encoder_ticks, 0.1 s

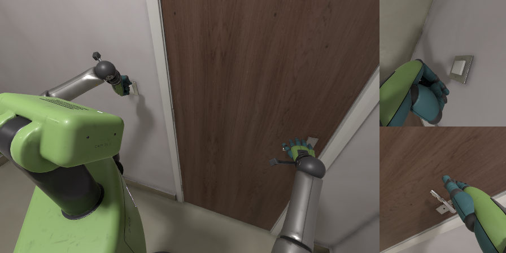R joints 72 7 -55 55 61 -49 -17, 760 48 1057, 32 13 -94, 58 76 30, 28, tips 56 104 75, 27 141 100, 5 153 102, -17 145 97, -40 120 88. L joints 82 136 -52 130 -103 92 9, 196 651 1266, 73 59 -36, 59 -27 76, 0, tips 21 -44 80, 17 -48 125, 6 -44 74, -10 -40 66, -22 -39 60. Camera 202 -253 1670, 25 73 -64, 94 -35 -4
2865,2130,1417,2679,2738,1490,1853,28,56,104,75,27,141,100,5,153,102,-17,145,97,-40,120,88,2976,3596,1451,3524,871,3098,2146,0,21,-44,80,17,-48,125,6,-44,74,-10,-40,66,-22,-39,60

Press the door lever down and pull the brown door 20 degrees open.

2864,2130,1417,2682,2736,1494,1853,28,56,104,75,27,143,97,5,153,102,-17,145,97,-40,123,85,2998,3624,1385,3508,859,3078,2200,0,21,-45,81,17,-49,125,6,-44,74,-10,-40,66,-22,-39,60
